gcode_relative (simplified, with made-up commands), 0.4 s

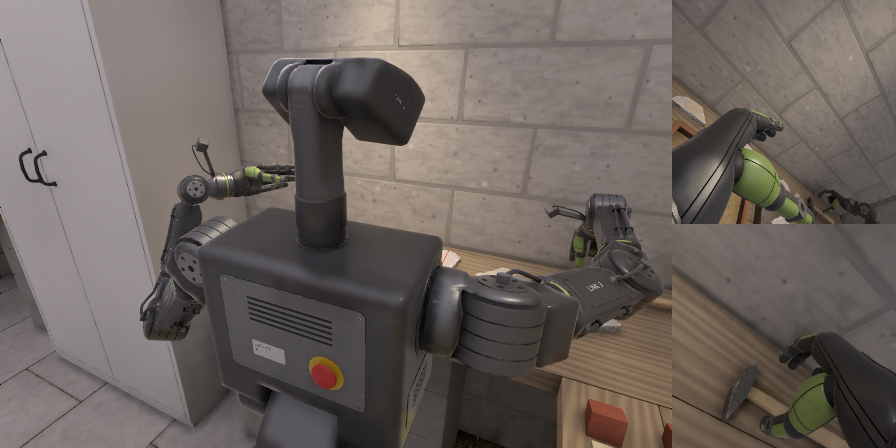R 704 -371 73, -1 -1 -100, 100 0 -1, 69, tips 15 5 125, 24 89 125, 6 89 125, -10 40 66, -21 39 60. L 404 315 323, 35 -94 0, -93 -35 6, 96, tips 15 12 123, 21 -106 124, 4 -106 125, -13 -107 122, -28 -104 102. Base. Camera -377 -230 603, 81 42 -41, 45 -89 -2

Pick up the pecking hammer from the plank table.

T1 G91 G1 X-1.1 Y0.7 Z-11.7 A0.0 B0.2 C0.0 S61.5
T1 M100 (thumb) -0.2 4.3 0.0
T1 M100 (index) 0.0 -5.2 0.0
T1 M100 (middle) 0.0 -4.3 0.0
